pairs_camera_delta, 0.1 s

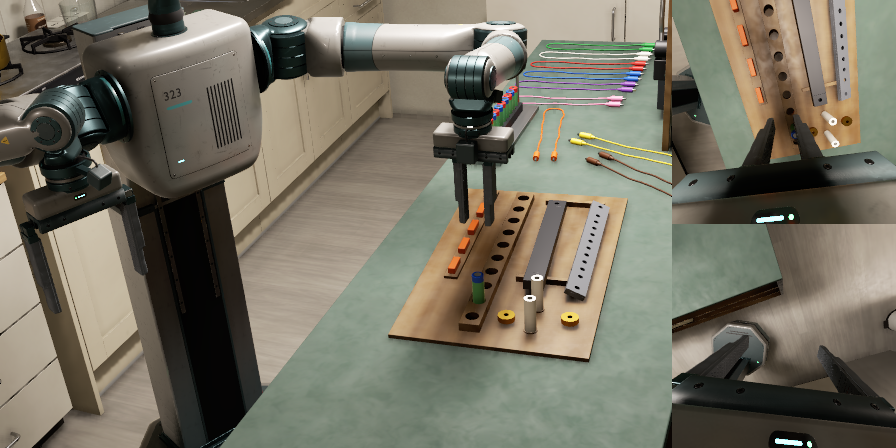R -349 87 1408, 11 88 47, -78 37 -50, 128. L 248 -14 1693, 11 87 48, 90 12 -42, 35. Base. Camera 960, -11 -88 -47

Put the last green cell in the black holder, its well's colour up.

R: position x=+0 y=+0 z=+0 | L: position x=-8 y=+48 z=-40 rotation rx=-0.6 ry=+0.0 rz=-0.1 | base forward=+0 left=+0 turn_left=+0.0
